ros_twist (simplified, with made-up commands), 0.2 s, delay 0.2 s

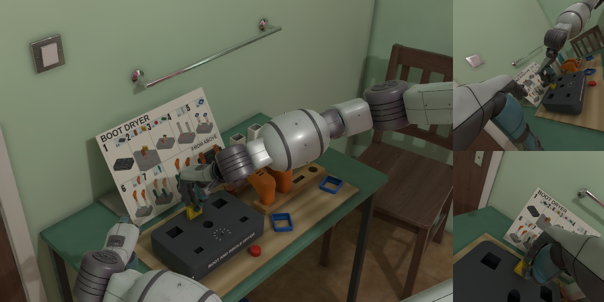R 878 -84 121, 11 -6 -99, 93 -34 12, 7, tips 22 45 153, 30 73 154, 6 73 154. L 867 247 213, 18 -38 -91, -38 82 -42, 119, tips 22 14 152, 30 -130 154, 6 -130 154. Base. Camera 271 1013 1183, 34 -74 -58, -91 -42 0

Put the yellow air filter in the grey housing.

right_twist: {linear: {x: 0.000, y: 0.001, z: -0.054}, angular: {x: 0.00, y: 0.00, z: 0.00}}
right_gripper: {position: 0.000}
right_thumb: {thumb_x: 0.000, thumb_y: 0.000, thumb_z: 0.000}
right_index: {index_x: 0.000, index_y: 0.000, index_z: 0.000}
right_middle: {middle_x: 0.000, middle_y: 0.000, middle_z: 0.000}
left_twist: {linear: {x: 0.000, y: 0.000, z: 0.000}, angular: {x: 0.00, y: 0.00, z: 0.00}}
left_gripper: {position: 0.119}
left_thumb: {thumb_x: 0.000, thumb_y: 0.000, thumb_z: 0.000}
left_index: {index_x: 0.000, index_y: 0.000, index_z: 0.000}
left_middle: {middle_x: 0.000, middle_y: 0.000, middle_z: 0.000}
cmd_vel: {linear: {x: 0.000, y: 0.000}, angular: {z: 0.00}}
